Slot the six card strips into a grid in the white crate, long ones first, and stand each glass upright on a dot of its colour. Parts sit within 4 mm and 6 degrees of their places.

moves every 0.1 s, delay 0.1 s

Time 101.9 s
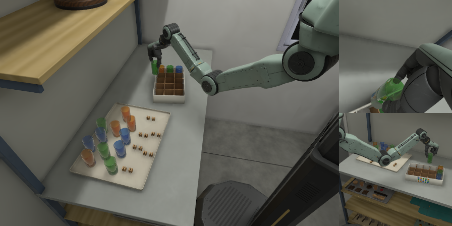C544 R483663528499600501438498579026t520525649i520585650m508554576r487551568e555639444

R512501514
R504500504
hold
hold
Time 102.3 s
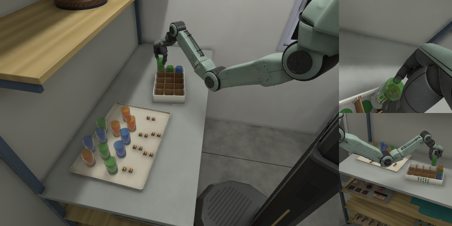C544 R489663536499600501438498579026t520525649i520585650m508554576r487551568e558638448

hold
R499512501
R499526501
R499534500
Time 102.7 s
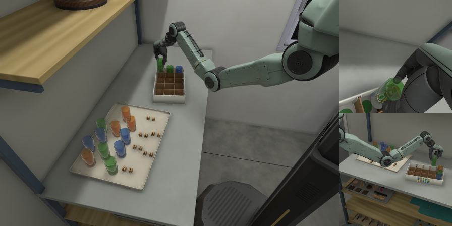C544 R489665536499600501438498579026t520524649i520585650m508554576r487551568e558638448

R500536500500500501500
R500532500
R501526500
R500517499
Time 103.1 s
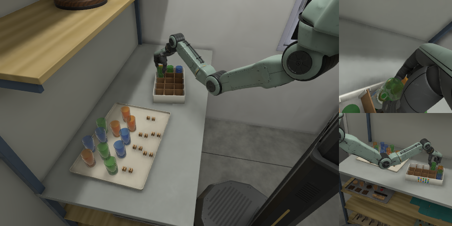C544 R489680536498600501438498579026t520525649i520585650m508554576r487551568e560642445

R500509500
R500503500
hold
hold
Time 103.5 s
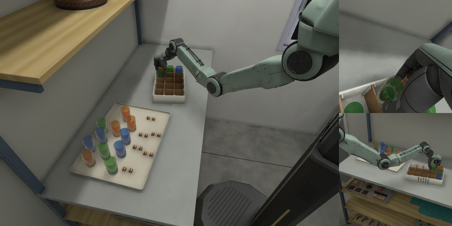C544 R489685536498600501438498579026t520525649i520585650m508554576r487551568e561643444

R500499500t500507499i501493499
Rt500501500i500499500
Rt500499500i500501500
hold
Rt500499500i500501500
Rt500499500i500501500
Rt500495500i500505500m500500501r500500501
Rt500494500i500507500m500499506r500498505
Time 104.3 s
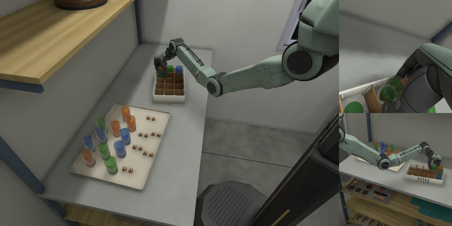C544 R489685536498600501438498579030t520522649i519588650m508554576r487551568e561643444

R500499500t500495500m500499507r500499506
R499491497t500499500m500500507r500499506
R496479492500499500500m500500507r500499507
R488478479m500499506
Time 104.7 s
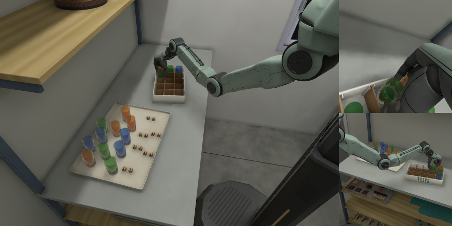C544 R489684535498600501438498579038t519517649i519594650m508553582r487550573e560643444

R480486463500499500500m500499505r500499504
R475494453500498499500
R474496451500498499500r500500501
R474498451499498500500
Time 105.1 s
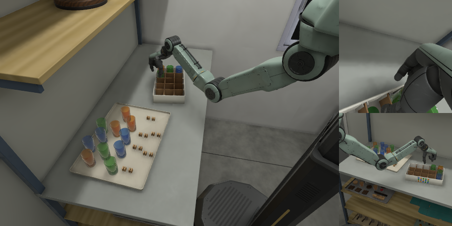C544 R481677521498600502437497577037t520518649i519594650m508553589r487549579e557647437

R475499452499498500500
R474499453500498500500
R474500452500498500500
R474500452499498500500
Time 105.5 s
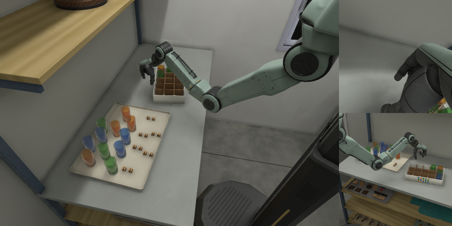C544 R469676499498600502435497576037t520518649i519594650m508553589r487549579e554652426

R474500452499498500500
R475500452500498500500
R475500452500498500500
R474500452499498500500
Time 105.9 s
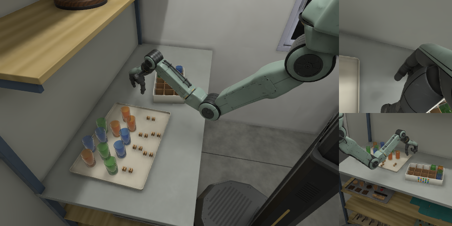C544 R457676478498600502432497574037t520518649i519594650m508553589r487549579e550654416

R474500452499497500500
R475500453
R475500452500498500500
R474500452500498500500
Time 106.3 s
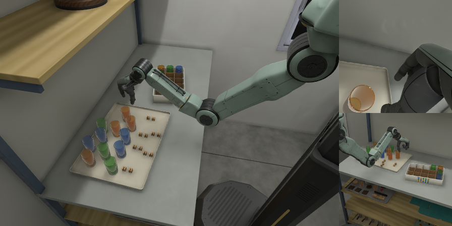C544 R446676456498600501430497571037t520518649i519594650m508553589r487549579e545654407

R474500452500498500500
R474500452500498500500
R475500452500498500500
R475499453500498500500
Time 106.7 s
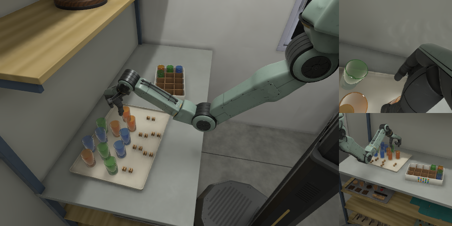C544 R434676434498600502428497569037t520518649i519594650m508553589r487549579e538651398

R475500453500498500500
R477500458500498500500
R482502466
R490502480499499501500
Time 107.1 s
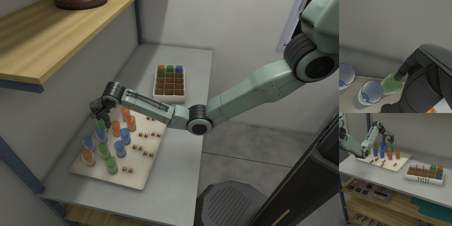C544 R423676414499600502426498567037t520518649i519594650m508553589r487549579e531646389

R497500493
hold
R500500501
hold
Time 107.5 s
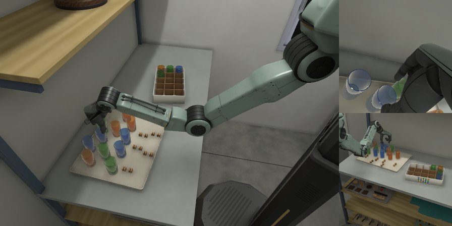C544 R420677409498600502426498567037t520518649i519594650m508553589r487549579e529644386

hold
R501506500
R501514501
R501518501
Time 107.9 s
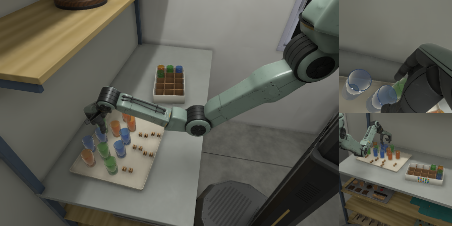C544 R420678409498600501426498567037t520518649i519594650m508553589r487549579e530645387

R500516500t500501500i500499500
R500512499t500504500i500495500
R501508500t500505500i500494500
R501504500t500505500i500494500
